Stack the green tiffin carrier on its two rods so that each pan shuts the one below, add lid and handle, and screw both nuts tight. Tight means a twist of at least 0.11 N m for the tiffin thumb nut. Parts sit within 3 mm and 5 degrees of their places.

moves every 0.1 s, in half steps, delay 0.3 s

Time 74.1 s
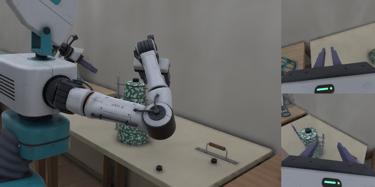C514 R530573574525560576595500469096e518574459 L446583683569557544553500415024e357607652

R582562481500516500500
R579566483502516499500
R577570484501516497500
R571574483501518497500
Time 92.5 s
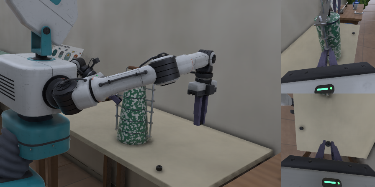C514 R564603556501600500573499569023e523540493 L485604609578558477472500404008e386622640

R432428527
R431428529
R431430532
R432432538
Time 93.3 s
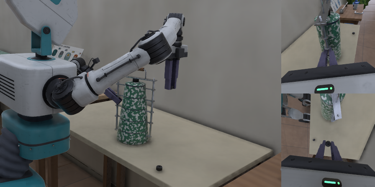C514 R534571569500600500573500569023e514524502 L485604609578558477472500404008e386622640

R475502571e477498567
R485516553e489504544
R493512527e496504521
R498504508
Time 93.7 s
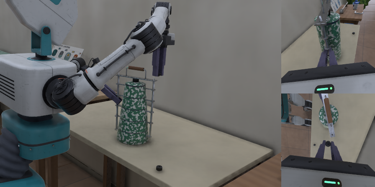C514 R524564584500600499573501569023e508520514 L485604609578558477472500404008e386622640

hold
hold
hold
hold
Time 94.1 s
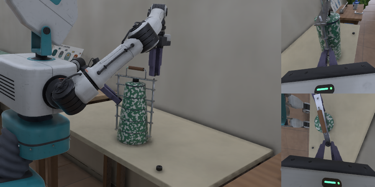C514 R522566591500600500573500569023e507521521 L485604609578558477472500404008e386622640

hold
R501504497
R501510497
R499510498
R499508498
R500508500
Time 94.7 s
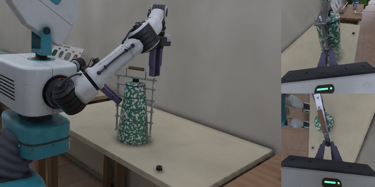C514 R522567590500600500573500569023e507521520 L485604609578558477472500404008e386622640

R500510500
R500508500
R500506500
R500504500
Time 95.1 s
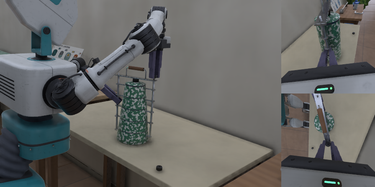C514 R522569590500600500573500569023e508522519 L485604609578558477472500404008e386622640

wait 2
R500504500500544500500
R500504500500590500500
R500504500500604500500e487484498
R500504500500604500500
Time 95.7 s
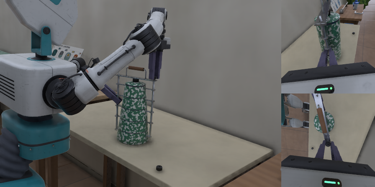C514 R522570590500600500576500565023e508522519 L485604609578558477472500404008e386622640

R500504500500606500500
R500504500500606500500e484482500
R500504500500606500500
R500504500500606500500
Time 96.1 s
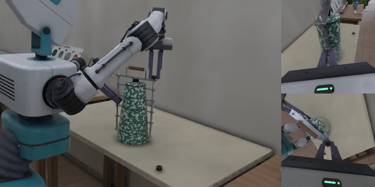C514 R522570590500600500600500493023e505518519 L485604609578558477472500404008e386622640

R502504499500604500500
R502504499498604501500
R502504499498606501500e495496503
R502504499499606498500e503502501
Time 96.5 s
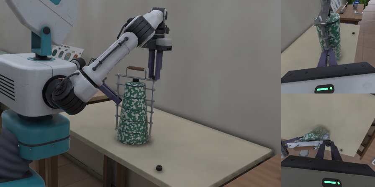C514 R522570590500600501571501430023e503515518 L485604609578558477472500404008e386622640

R502504499499606498500e504504500
R502504499500606500500
R502504499498604501500e500502500
R502504499498604501500
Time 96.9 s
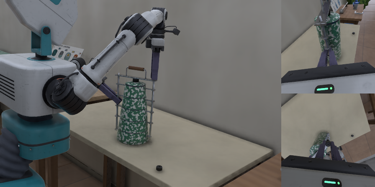C514 R522570590500600500499500400023e501514519 L485604609578558477472500404008e386622640

R502504499500606500500
R502504499500600500514
R502504499498566501511
R502504499497530499500
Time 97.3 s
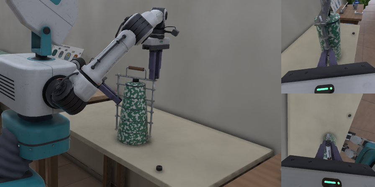C514 R522570590500600500421500439023e500513519 L485604609578558477472500404008e386622640

hold
R500502500500502500500
hold
hold
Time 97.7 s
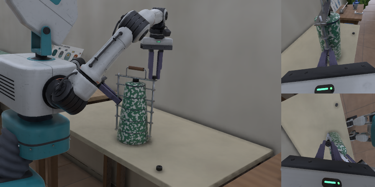C514 R522570590500600500403500476037e498512520 L485604609578558477472500404008e386622640

hold
hold
R500500500500454500500
R500500500500410500500
R502500499500396500500
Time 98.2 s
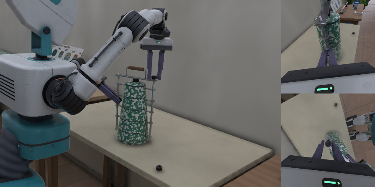C514 R522570590500600500403500476034e498512520 L485604609578558477472500404008e386622640

R500500500500396500500
R500500500500396500500
R500500500500396500500
R500500500500396500500
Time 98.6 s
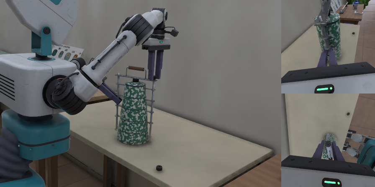C514 R522570590500600500444500417034e503516519 L485604609578558477472500404008e386622640

R500502500500396500500
R500500500500396500500
R500500500500396500500e509510499
R500500500500396500500
